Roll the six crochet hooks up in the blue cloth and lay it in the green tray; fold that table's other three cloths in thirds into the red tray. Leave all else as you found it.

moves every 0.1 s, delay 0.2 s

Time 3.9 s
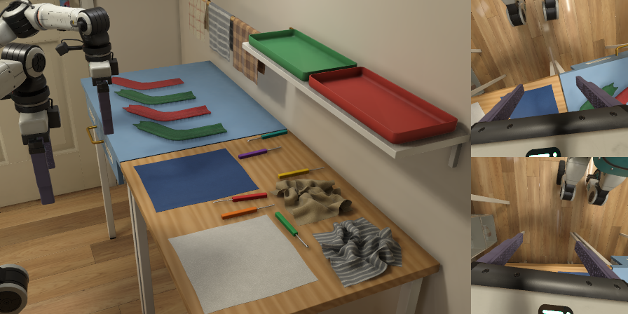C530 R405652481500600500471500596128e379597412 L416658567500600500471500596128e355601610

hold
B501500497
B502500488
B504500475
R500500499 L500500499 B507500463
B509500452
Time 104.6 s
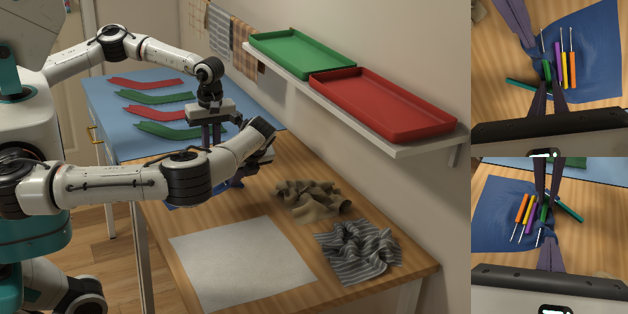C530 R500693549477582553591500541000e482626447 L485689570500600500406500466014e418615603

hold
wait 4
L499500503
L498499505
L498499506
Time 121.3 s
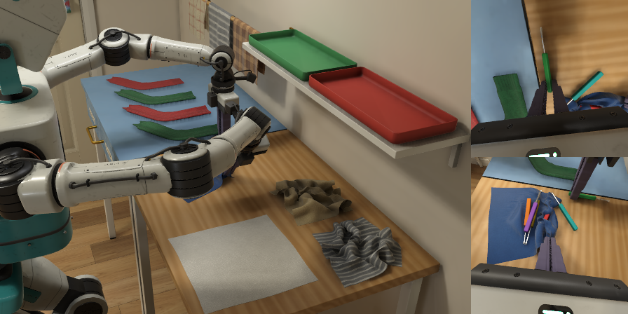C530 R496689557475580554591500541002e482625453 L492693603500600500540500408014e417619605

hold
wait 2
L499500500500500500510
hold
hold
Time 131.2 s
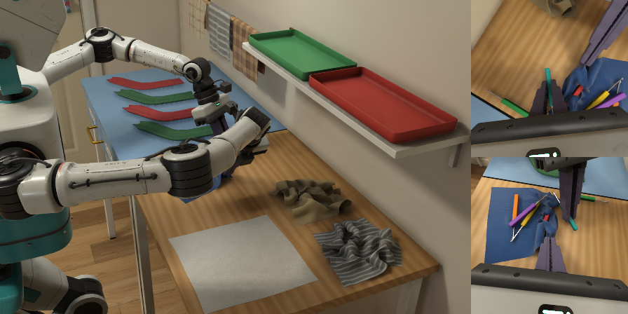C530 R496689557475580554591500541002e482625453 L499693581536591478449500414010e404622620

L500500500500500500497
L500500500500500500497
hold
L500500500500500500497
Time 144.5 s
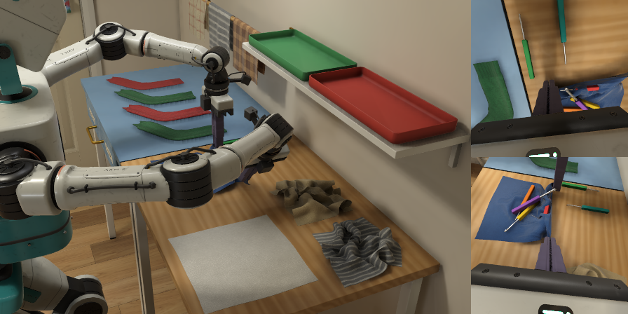C530 R507688547475580555591501542002e482628448 L489690590501600499540499408002e415615607

R505507497 L500506504
R505506497 L500506504
R504505497499501499520 L499506504501500501520
hold
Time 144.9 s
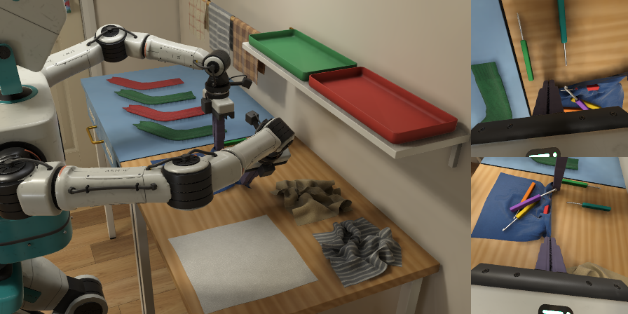C530 R508691547475580555591501542002e482629449 L489692590501600499540499408002e416617606

hold
L499501504
hold
hold
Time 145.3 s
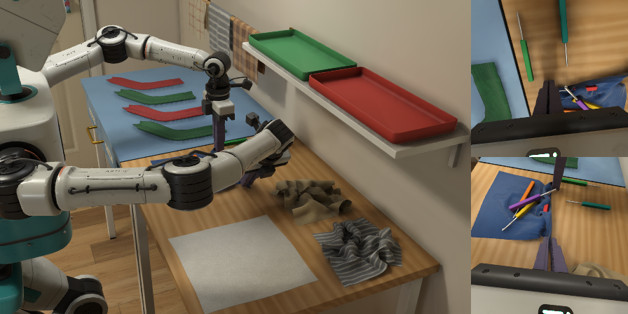C530 R509692547475580555591500541022e482630449 L489693591500600500541500409019e416617607

hold
R500500501
hold
hold
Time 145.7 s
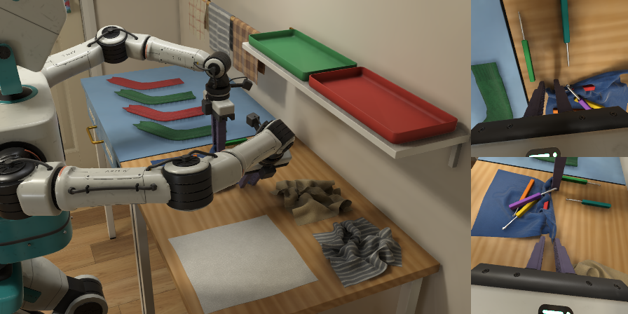C530 R509692547476580554591500541022e482629449 L489693591500600500540500408022e416617606

R500499499499500500500 L500499500500501500500
R499495495496500498500 L498495501500505500500e498493500
R499490491493500497500 L497489503500509500500e497491501
R498486487491500496500 L495484504500511500500
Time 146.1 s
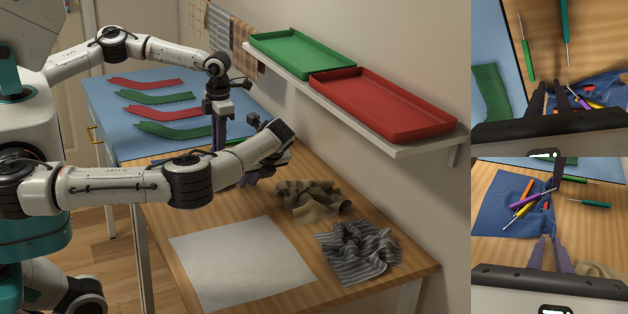C530 R509691546477582552591500541022e482628449 L489693591500600500537500407022e416616606

R497485485491500496500 L495482505501512500500
R498483484491501496500 L494481505501511501500
R498483484491501496503 L494481504500511501503
R497485487491500497500 L495484504500511500500
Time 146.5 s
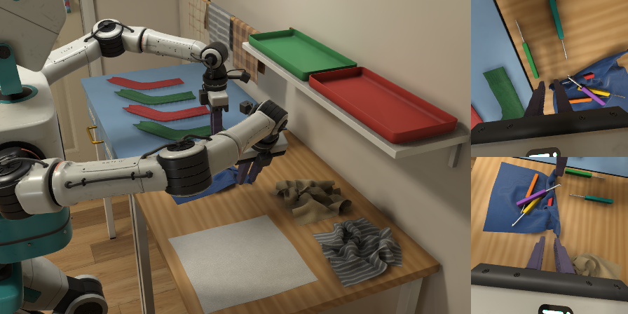C530 R508684539483590541592500540022e481619448 L486685593499600501521501402022e413612608

R498489489491500497500 L496488504500510500500
R499494494e497487505 L498493502500506501500
Re498493502
R500500500500500500500 L500500500
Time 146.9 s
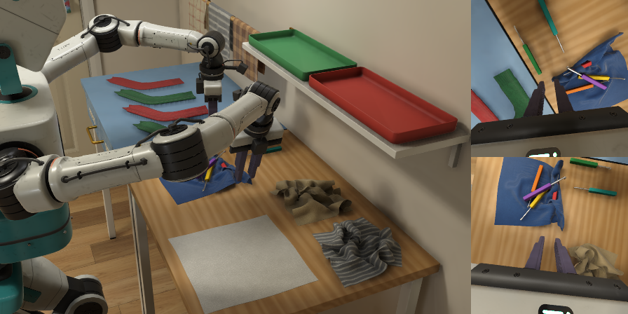C530 R507679535487594531592500540025e479612449 L485679594499600501507501400025e412610609

L500500501500500500500
hold
hold
R501500496498502500500 L499500495502494497500
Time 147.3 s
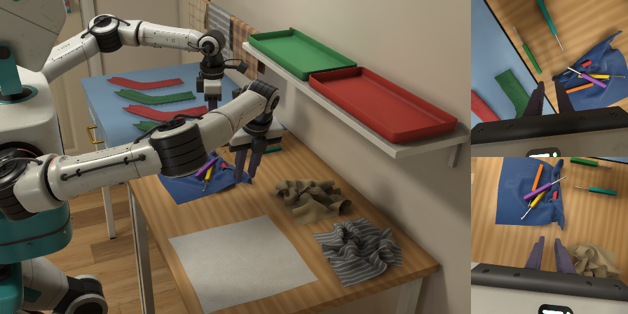C530 R507679535487594531592500540025e479612449 L485679594499600501506501400025e412610609

R501500493496503499500 L498501489504488494500
R501500490495504499500 L498500485504486492500
R502501488496504500500 L498500483504486492500
R503501486496504500500 L497501481504486493500
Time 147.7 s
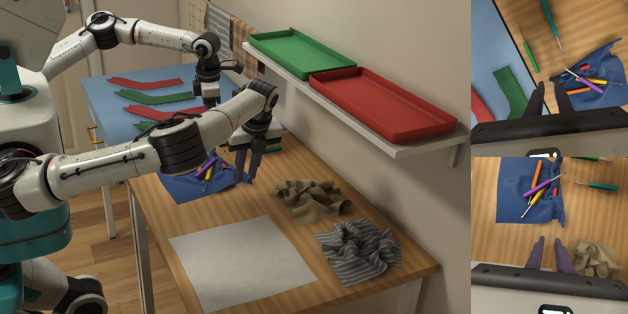C530 R508679532489596526593501536025e478610449 L484679590506600506521505402025e409607610

R503501485495504499500 L497500478504486493500
R502501486495504499500 L497500477504486493500
R502500487496504500500 L497501477504486493497
R502500489496505500500 L497501477504486493500
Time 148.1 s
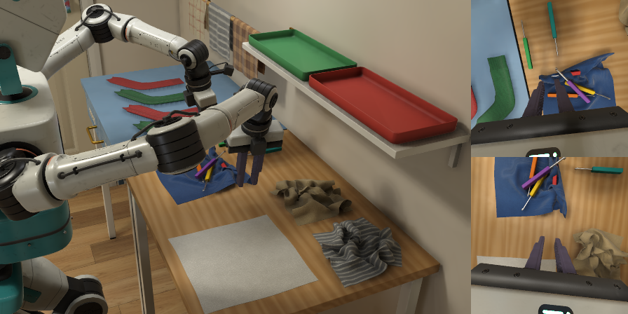C530 R509680526492598520595502530025e478609447 L483680581515598515542508410025e408602608

R501500491496504499500 L497500478504486492500
R501500495497502499500 L497500480504487492500
L497501481504486493500e508488478
L499501483504486493500e508489476
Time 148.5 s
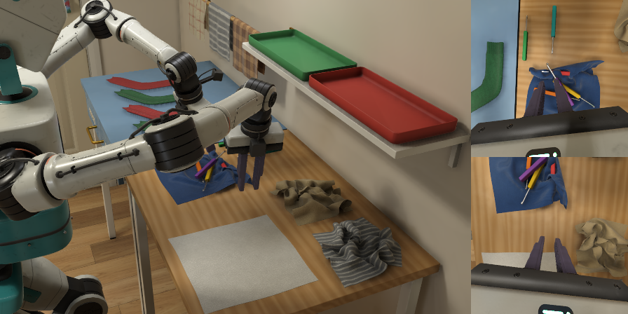C530 R510679522493599516597503524025e477607446 L482680571522594526561507421022e411597601

L499502486503487493500
L500504491503489494500
L501507495503491495500
L501509496502491496500
